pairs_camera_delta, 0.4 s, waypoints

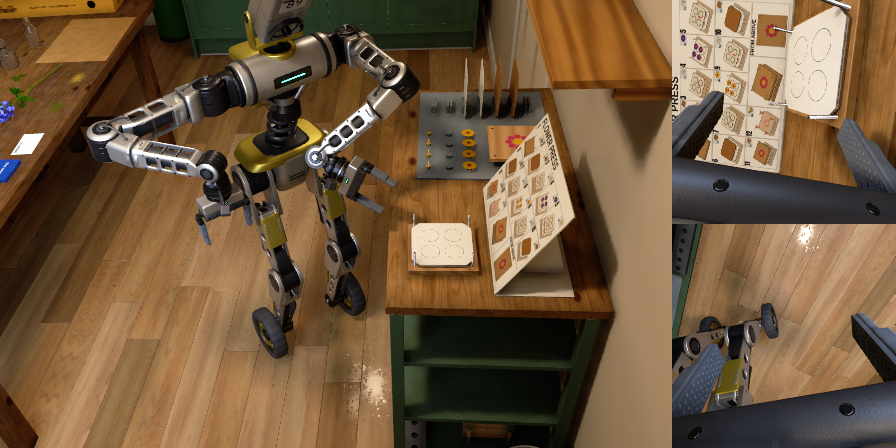R -282 16 1711, 8 74 67, -84 41 -36, 110. L 130 -74 1735, 86 51 -9, -28 59 76, 98. Base. Camera 1253, -8 -74 -67

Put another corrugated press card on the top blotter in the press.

L: position x=+39 y=-29 z=+24 rotation rx=+2.0 ry=-5.8 rz=+3.7 grip=-47
